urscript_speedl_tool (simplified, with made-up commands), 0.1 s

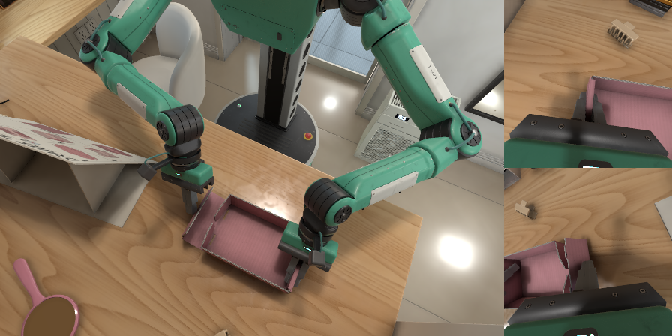R -133 648 226, 1 85 -53, -86 27 43, 0. L 101 680 75, -25 78 -57, -90 3 44, 9. Base. Camera 707, 1 89 46, 100 -2 0

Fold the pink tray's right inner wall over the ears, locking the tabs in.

right: speedl(in_tool([0.014, -0.084, -0.010, 0.01, 0.02, 0.02]), a=5)
right: rq_move(220)
left: speedl(in_tool([-0.004, -0.001, 0.004, 0.00, 0.00, 0.00]), a=5)
left: rq_move(238)
set_base([0.000, 0.000, 0.00])
